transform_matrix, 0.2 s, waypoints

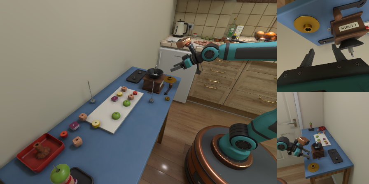R 594 -99 122, 77 -14 -62, 18 98 1, 59. Camera 572 711 475, 25 -77 -59, -94 -33 3
matrix: -0.609 0.183 0.772 0.594 0.119 0.983 -0.139 -0.099 -0.784 0.007 -0.620 0.122; gripper: 0.059

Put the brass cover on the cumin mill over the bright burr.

matrix: -0.616 0.255 0.745 0.560 0.161 0.967 -0.198 -0.128 -0.771 -0.002 -0.637 0.071
